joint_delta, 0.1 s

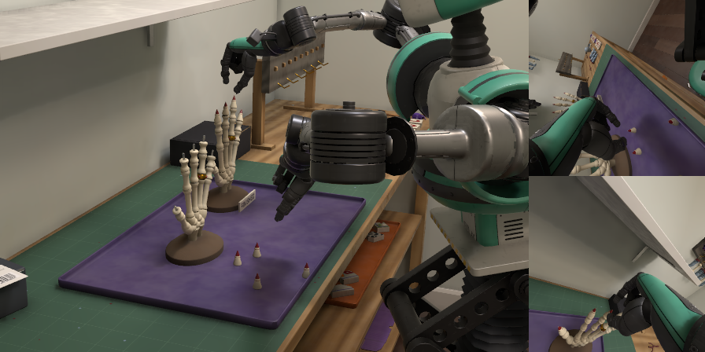R joints 20 104 7 136 51 -92 90, 458 -399 302, 27 -28 -92, 64 -66 39, 11, tips 15 29 124, 15 65 125, 6 44 74, -10 40 66, -21 39 60. L joints 108 32 -104 125 78 -37 -24, 364 -90 121, 41 -14 -90, 41 91 4, 10, tips 15 -29 124, 15 -65 125, 6 -43 74, -10 -40 66, -21 -39 60. Torso joints 195. Base. Camera 489 1299 644, -6 -95 -31, -100 5 3

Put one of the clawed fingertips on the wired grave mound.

R499500501500500500500499t500500500i500500500m500500500r500500500l500500500 L479508500478629469438499t500499500i500500500m500499499r500500500l500500500 B500500500
